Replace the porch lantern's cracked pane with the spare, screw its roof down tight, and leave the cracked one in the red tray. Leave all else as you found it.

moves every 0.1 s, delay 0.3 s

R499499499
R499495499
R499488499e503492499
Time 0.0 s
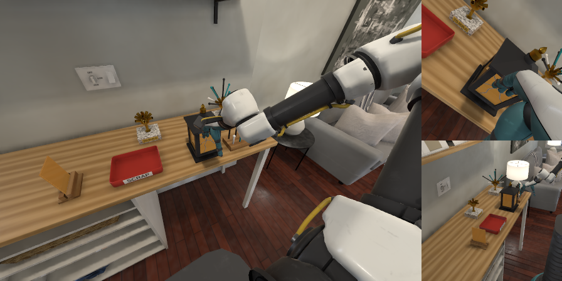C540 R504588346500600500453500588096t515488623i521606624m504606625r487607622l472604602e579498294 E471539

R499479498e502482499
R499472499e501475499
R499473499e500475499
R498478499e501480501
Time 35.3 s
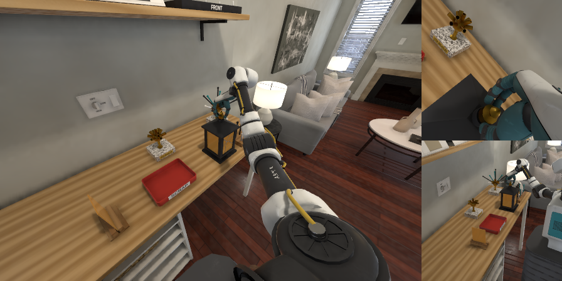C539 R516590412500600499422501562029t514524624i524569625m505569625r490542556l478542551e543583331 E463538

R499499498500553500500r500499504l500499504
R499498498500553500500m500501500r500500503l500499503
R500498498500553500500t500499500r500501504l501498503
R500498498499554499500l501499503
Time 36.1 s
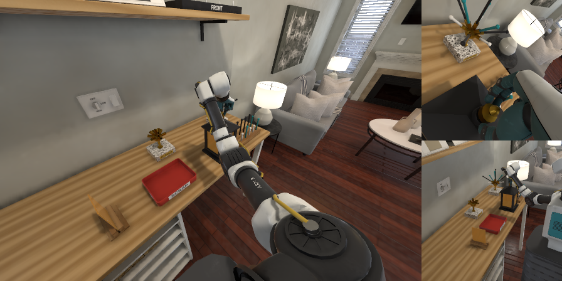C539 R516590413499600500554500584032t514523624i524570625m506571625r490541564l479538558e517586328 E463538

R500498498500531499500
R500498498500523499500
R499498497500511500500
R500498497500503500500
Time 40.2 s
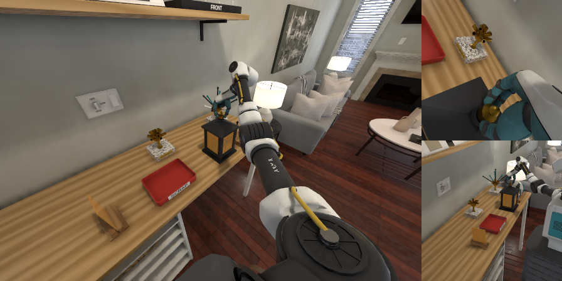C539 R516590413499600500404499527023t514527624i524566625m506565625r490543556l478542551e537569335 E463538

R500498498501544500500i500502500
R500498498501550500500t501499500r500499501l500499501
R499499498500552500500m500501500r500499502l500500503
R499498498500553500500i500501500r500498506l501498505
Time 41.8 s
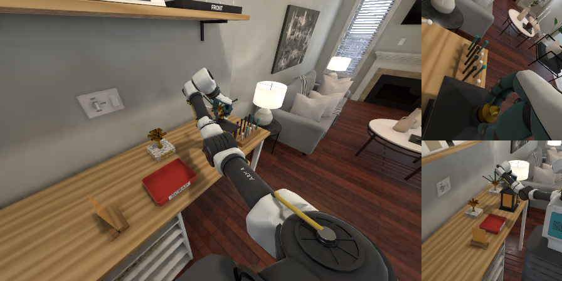C539 R516590413500600500592500539032t515523624i524571625m506571625r490540566l479539560e509575330 E463538

hold
hold
Rt500505500i500496500m500496500
hold
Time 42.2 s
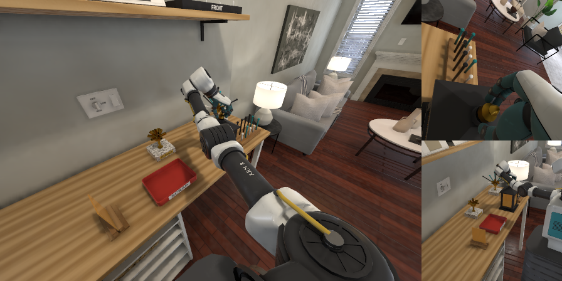C539 R516590413500600500596500527032t515523624i524571625m506571625r490540566l479539560e507568331 E463538

Rt500505500i500496500m500496500
Rt500501500i500501500m500499500
Rt500505499i499498500m500499500r500500499l500500499
Rt501510497i499495499m500496499r500500497l501500497
Rt501510497
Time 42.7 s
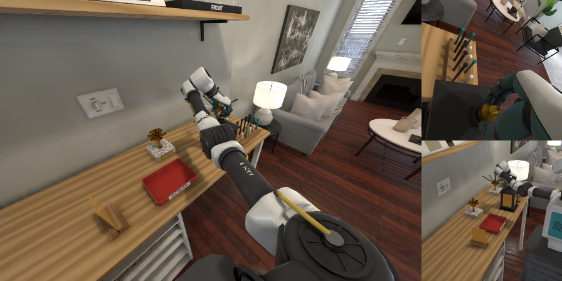C539 R516590413500600500596500527025t515527624i524568625m506567625r490540566l479539560e507568331 E463538

Rt501511497i499495499m500495498r500500497l501501497
R500498498500493500500t501512497i499494499r500500497l501500497
R500498498500481500500t501513497i499493498m500494498
R501498498500471500500r499500497l500500498
R501498498500464500500r499500497l500500498
R500498499500456500500
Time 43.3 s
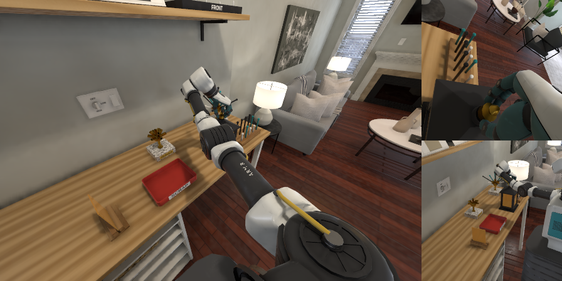C539 R516590413500600500595500530023t515529624i523567625m506566625r491540562l479539556e507569330 E463538

R500498499500450500500r500501497l500501498
R500498498501447500500t500514496
R499498499501446500500t501516495i499493498m500494498
R499498499500446500500t501518494i499491498m500493497r500501499l500501499
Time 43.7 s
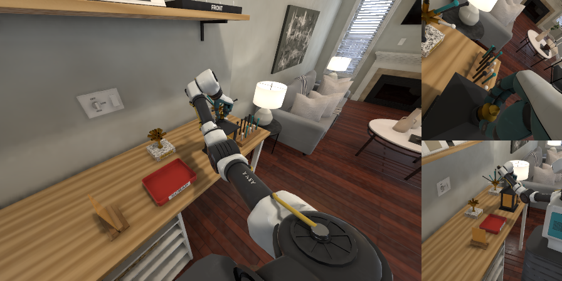C539 R517590413500600499571500571022t515529624i523567625m506565625r490540559l479539553e514584328 E463538

R499498499500445501500t501519494m500492497
R499498499500445501500r500502499
R499498498500446501500l500501500
R498498498500447501500t500517495i499492498m500493498
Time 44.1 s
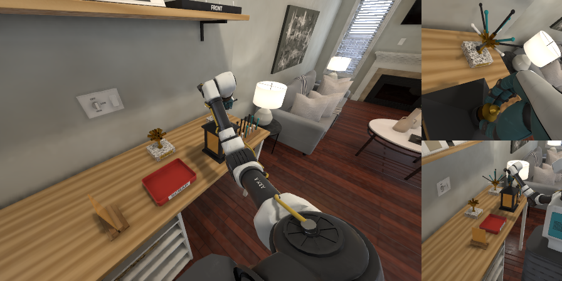C539 R516590413501600500505500600022t515529624i523567625m506565625r490541557l479540551e530591328 E463538

R498497498500449501500
R498497498500457501500t501519494i499491498m500492497
R498498498500464501500
R498498498500469500500
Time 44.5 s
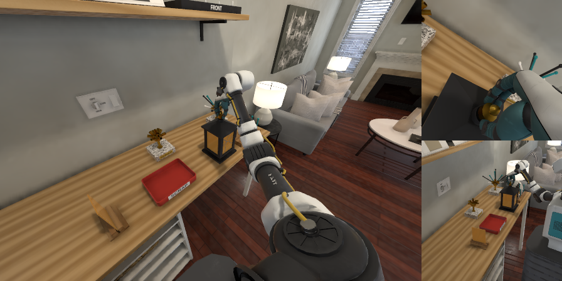C539 R516590413501600500435500576022t515529624i524566625m506565625r490543556l478542551e543585330 E463538

R498498497500479500500
hold
hold
hold
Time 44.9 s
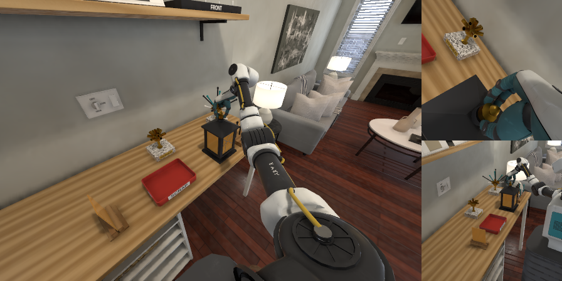C539 R516590413500600499404500528022t515529624i524566625m506565625r490543556l478542551e537568335 E463538

R498498497501502500500t501511497i499496499m500496499
R498498497500506500500t500501500i500499500m500499500
R499498497500518499500t500498500i500502500m500502500
R499498497500529499500t500497500i500504500m500504500
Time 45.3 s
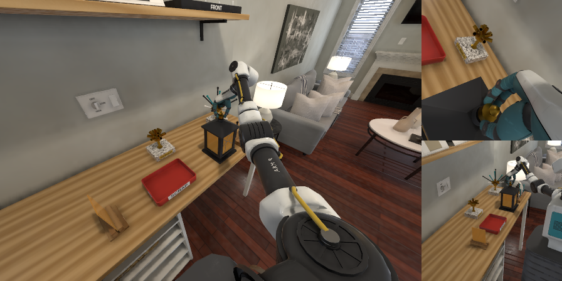C539 R516590413500600500403500524022t514529624i524566625m506565625r490543556l478542551e537568335 E463538

R499498497500536500500t501497500i500505500m500504500
R500498498500543500500i500503500m500502500
R500499498500549500500m500501500r500500501l500500501
R499499498500553500500r500500503l501498503
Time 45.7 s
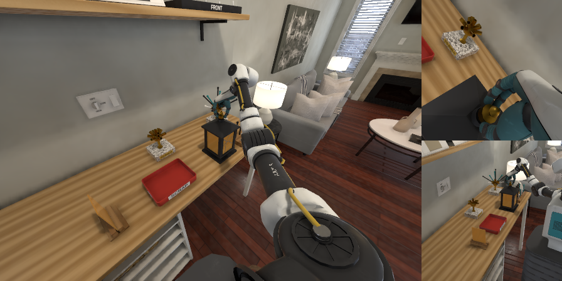C539 R516590412500600500410500544027t513525624i524568625m506567625r490543556l478542551e541576333 E463538

R499498498500553500500m500501500r500499504l500499503
R499498499500553500500r500498506l501498505
R499499499500553499500m501501500r500498505l500499503
R500499498500553499500r499500503
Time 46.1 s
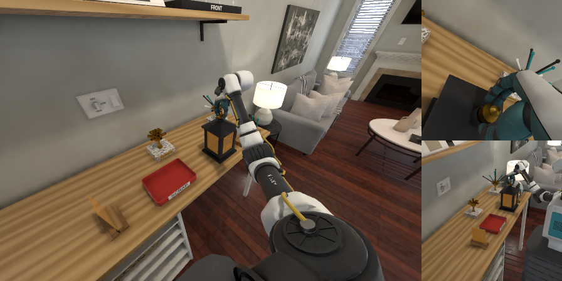C539 R516590413500600500455500590031t514523624i524570625m506570625r490543557l478541552e541588329 E463538

R500498497500553499500r500500502l500500502
R500498498500553499500r500500502
R499498498499551499500
R499497498499545499500l501500502
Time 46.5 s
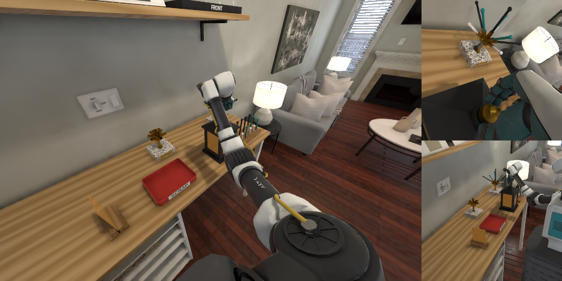C539 R516590413499600500527500596032t514523625i524570625m506571625r490541563l478539556e525590328 E463538

R499497498500539499500r500500501
R500498497500533499500
R500498497500520500500
hold
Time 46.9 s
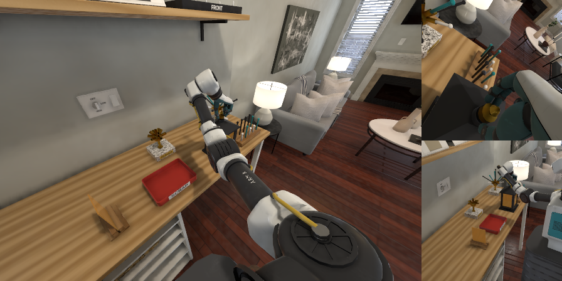C539 R516590413500600500586500551032t514523625i524570625m507571625r490541565l479539559e509575330 E463538

R500498498500501500500
hold
hold
Rt501502500i500499500m500499500
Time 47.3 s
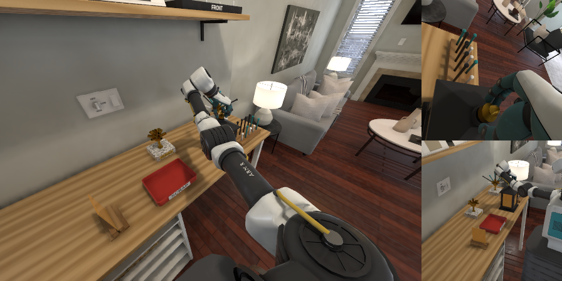C539 R516590413500600500596500529032t514523625i524570625m507571625r490541566l479539560e507568330 E463538

Rt501506500i500495500m500496500
hold
Rt500504500i500495500m500496500
Rt500504499i499498500m500499500
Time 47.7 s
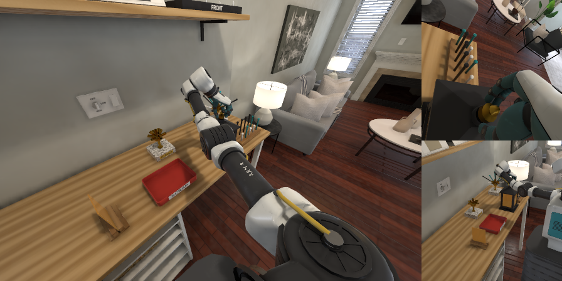C539 R516590413500600500596500529031t515524625i524570625m507570625r490541566l479539560e507568330 E463538

R500498497t501512496i499495498m499496498r500500498l500500498
Rt502519494i499492497m499493497r500500497
R500498498500492500500t502519494i499491497m499492497l501500497
R501498498500479500500i498490497m500492497r500500497
R501498498501469500500r500500497l501500498
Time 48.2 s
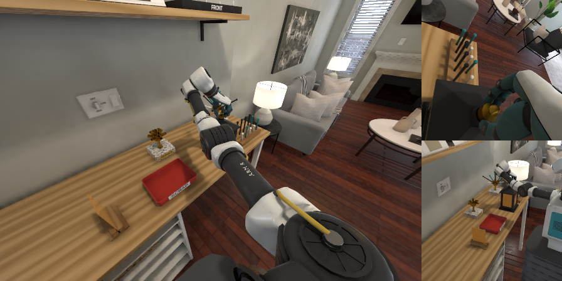C539 R516590413500600500596500529023t515529624i524567625m506567625r490541565l479539559e507568330 E463538

R501498498501462500500t501518494r500500497l500500498
R500498498500455500500m500493498r500500497l500500498
R500498499500449500500
R500498499500446500500r500501497l500501498
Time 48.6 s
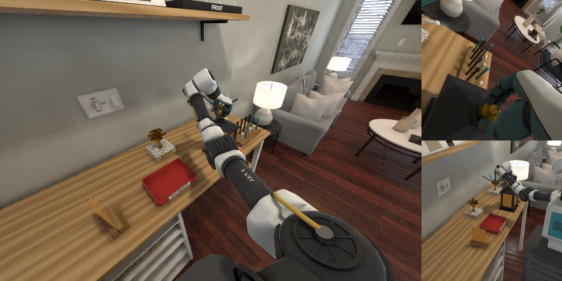C539 R516590413500600500583500556022t516529624i523567625m506566624r490541561l479539556e510578329 E463538

R500498499500447500500
R500498499500447500500
R499497499500446501500t499518495r499501498l500501498
R499497499500445501500
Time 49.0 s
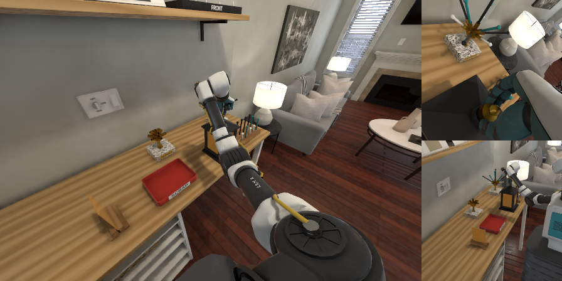C539 R516590413500600500518500598022t516529624i523566625m506566625r490541558l479540553e527591328 E463538

R499498499500447501500
R499498498500446501500
R499498498500451501500
R499498499500459501500
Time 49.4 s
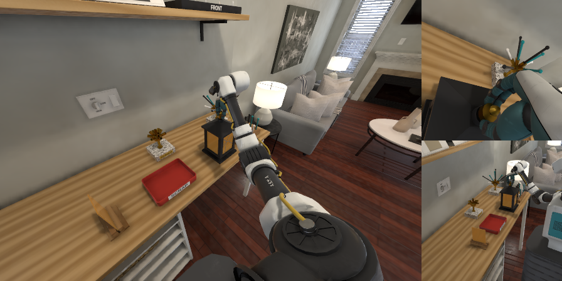C539 R516590413501600500447501585022t515529624i523566625m506566625r490542556l478541551e541587329 E463538

R499498499500465501500
R498498498500470501500
R498498498500482500500
hold
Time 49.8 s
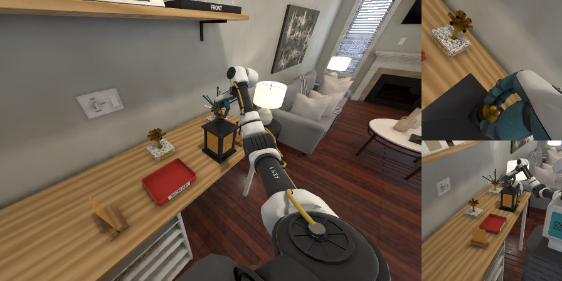C539 R516590413500600500411500545022t514529624i523566625m506566625r490542556l478541551e541578333 E463538

Rt501520493i499492498r500501500
hold
Rt501518494
R498498497500502500500t500508498i500497499m500497499
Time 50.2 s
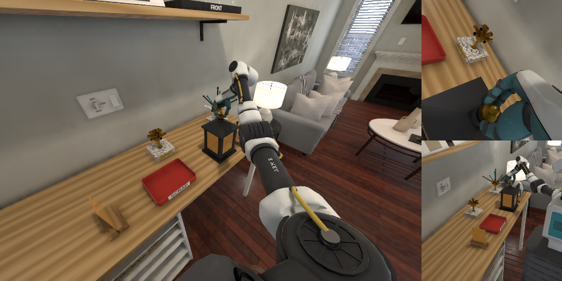C539 R516590413500600500403500524022t514529624i523566625m506565625r490542556l478541551e536567335 E463538

R498498497500504500500t500499500i500501500m500501500r500499500
R499498498500514500500t500498500i500503500m500503500
R499498498500526500500t500497500i500505500m500505500
R500498497500534500500i500503500m500503500
R500498497500541500500i499500500
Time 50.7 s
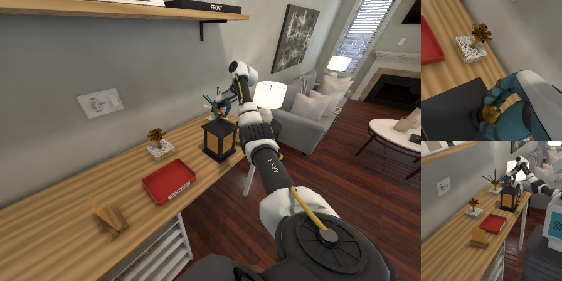C539 R516589413500600500404500528025t514526624i524566625m506566625r490542556l478541551e537568335 E463538

R500498498500547500500t501500500i500499500
R499499498500551500500t501498500r500498502l501498502
R499499498500553500500t501499500i501501500m500501500r500499506l500498505
R499499498500552500500r500500505l500499504
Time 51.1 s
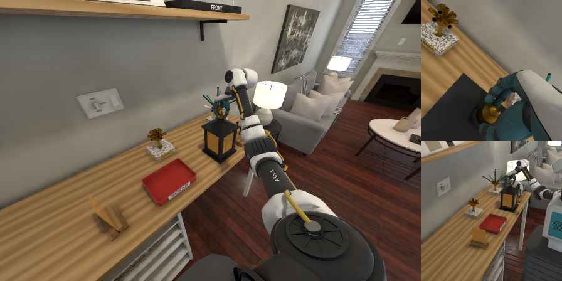C539 R516589413500600500435500576030t514524624i523569625m506570625r490542556l478541551e543585330 E463538

R499498498500552500500i500502501m501501501r500500503l500500503
R500498498500552499500r500500502
R500498498499553499500r500500502l501500502
R500498498499552499500r500500502
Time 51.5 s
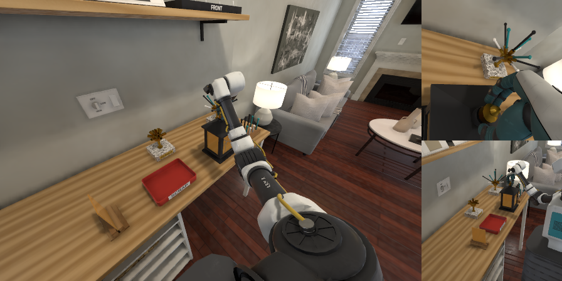C539 R516590413499600500493500600032t515523624i524570625m506570625r490541561l478539555e536591328 E463538

R499498498499552499500r500500502l500500502
R499498498499547499500r500500502l500500502
R499498498500542499500r500500502
R500498498500536499500
